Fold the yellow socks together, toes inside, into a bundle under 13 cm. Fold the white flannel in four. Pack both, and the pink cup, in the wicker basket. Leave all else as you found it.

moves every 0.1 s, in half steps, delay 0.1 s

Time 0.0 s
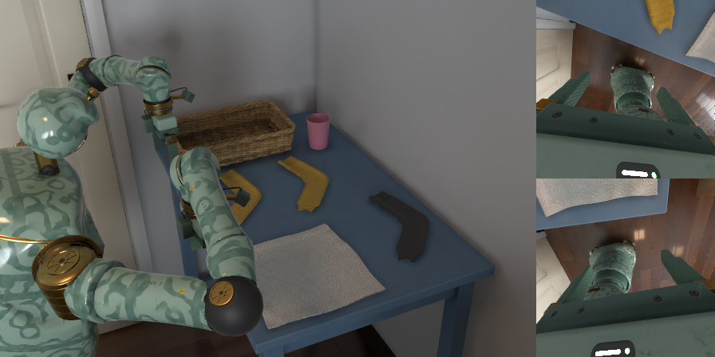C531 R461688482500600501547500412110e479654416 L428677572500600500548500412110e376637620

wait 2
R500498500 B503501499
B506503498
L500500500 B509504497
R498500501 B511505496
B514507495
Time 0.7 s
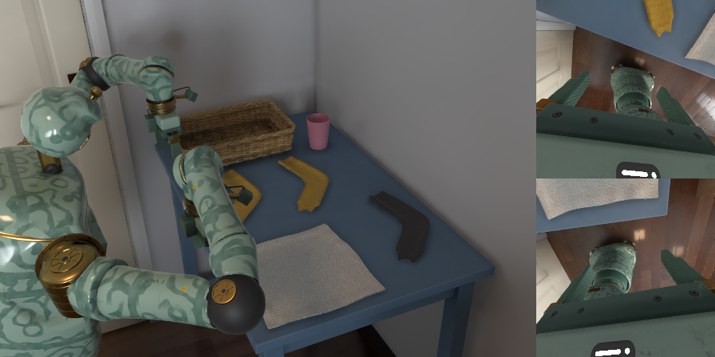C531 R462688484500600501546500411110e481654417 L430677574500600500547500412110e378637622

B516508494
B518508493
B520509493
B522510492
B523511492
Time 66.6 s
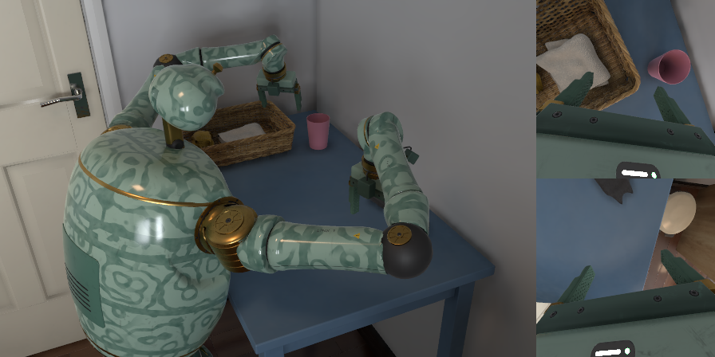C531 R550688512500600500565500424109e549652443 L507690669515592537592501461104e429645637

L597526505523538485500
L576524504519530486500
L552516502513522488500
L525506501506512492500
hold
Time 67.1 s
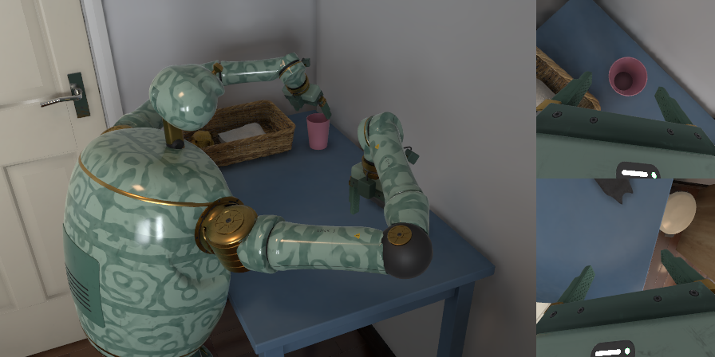C531 R550688512500600500565500424109e549653443 L526696670534583544579501438104e436651635

L501498502
hold
hold
L504518505
L508538512
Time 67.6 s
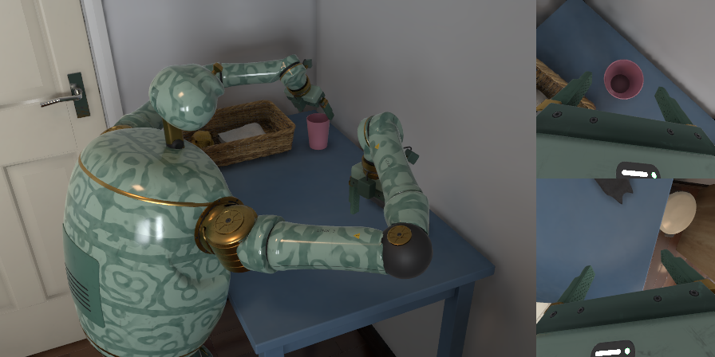C531 R550688512500600500565500424109e549653443 L528696671536583544578500437104e436652635

L511554518
L514556519
L511552516
L508542512
L504524507
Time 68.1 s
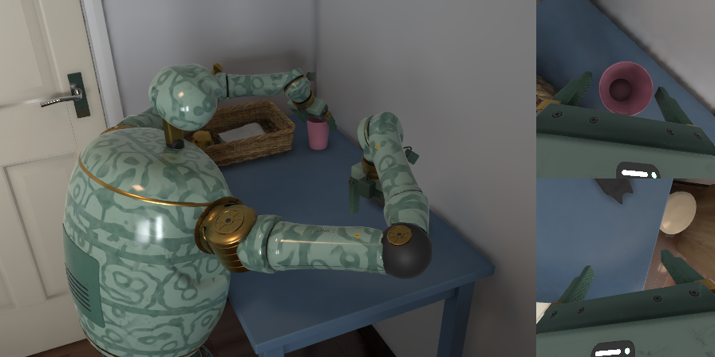C531 R550688512500600500565500424109e549653443 L531710675536583544578500437104e440660634

hold
hold
L498498499500500500460
L498498501500500500460
L500498500500500500460
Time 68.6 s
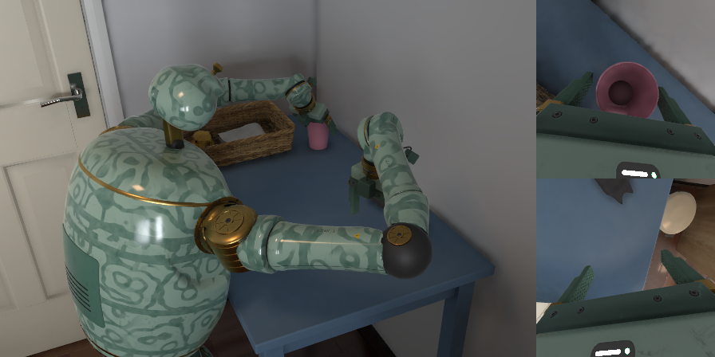C531 R550688512500600500565500424109e549652443 L531713676536583544578500437086e441661634

L500498500500500500490
L499498498500500500490
L499498498500500500490
hold
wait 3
L498474499
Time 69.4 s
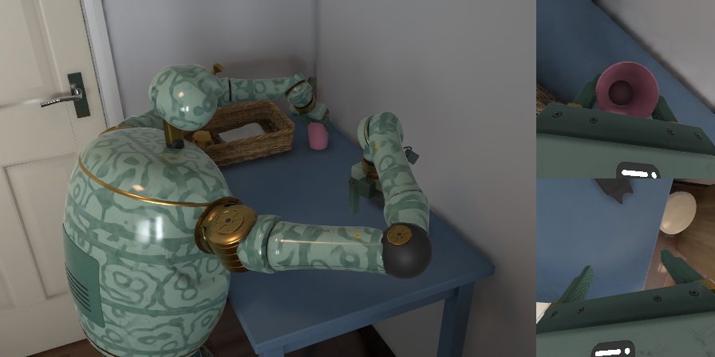C531 R550688512500600500565500424109e549653443 L531713676536583544578500437071e442661634

L498446494
L503430474
L509428448500498500500
L513432426500494500500
L515434411500492500500
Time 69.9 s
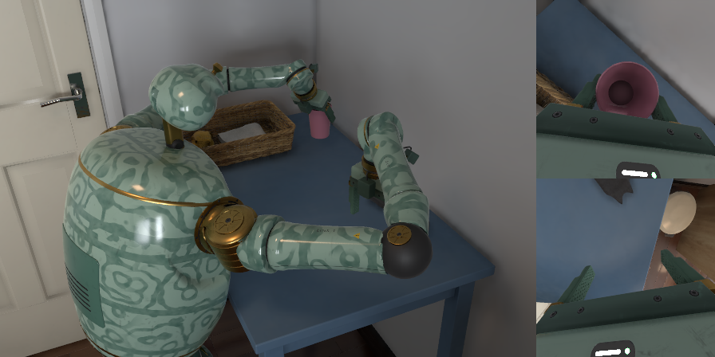C531 R550688512500600500565500424109e549653443 L533698669536582544578500438071e441654633

L509436404501492502500
L498438403501492502500e509454479
L468448413498486501500e490458492
L435460429498480501500e466458505
L406476451499478502500
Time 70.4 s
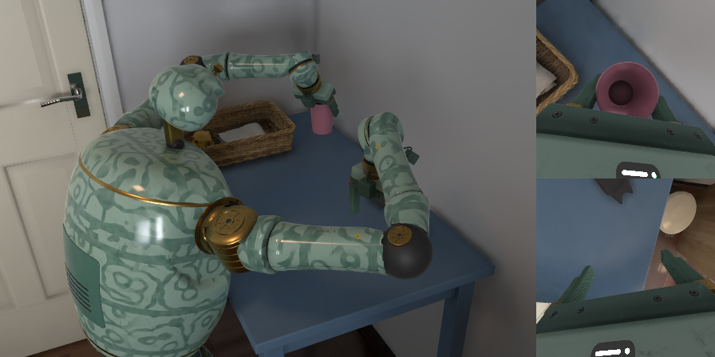C531 R550689512500600500565500424109e549653443 L530683645531582548584500446071e442642629

L389486466501478502500
L383494476498476501500
L384496478498476501500
L384496478499476502500
L383494476499476502500
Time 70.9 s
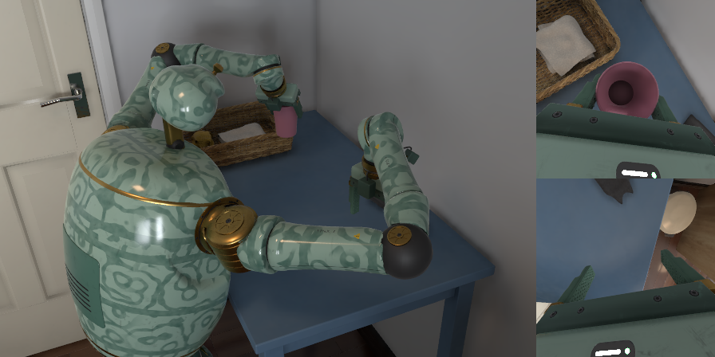C531 R550688512500600500565500424109e549653443 L502680637522582553593499464071e424633634

L383494476499476502500
L382496478499476502500
L382496478499474502500
L385494480501474502500e432498502
L385494490501476502500
